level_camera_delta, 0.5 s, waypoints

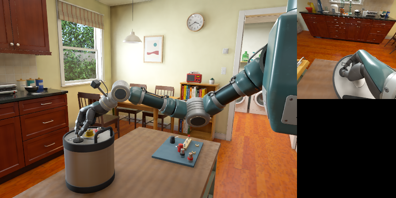R -257 264 684, -34 84 -42, -78 0 63, 1, tips 16 35 124, 16 58 125, 7 44 66, -10 42 58, -22 41 53. Base. Camera 1310, 0 19 98, 100 -2 0

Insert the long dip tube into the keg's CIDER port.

R500506501500500500499t499501500i500498499m500500500r499500499l501499500 B500500500
